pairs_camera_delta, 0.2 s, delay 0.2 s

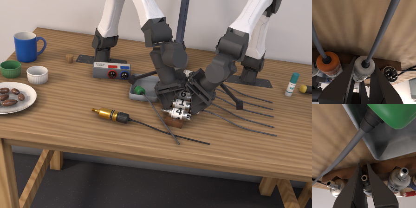R 35 7 1137, 36 84 40, 25 -50 83, 13. L 129 19 1116, -65 56 52, -25 49 -84, 31. Camera 637, 13 -83 -55

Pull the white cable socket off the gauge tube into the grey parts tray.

R: rotation rx=+0.1 ry=+0.2 rz=+0.1 grip=-5 | L: position x=+4 y=-1 z=-2 rotation rx=-0.2 ry=+0.2 rz=+0.2 grip=-5
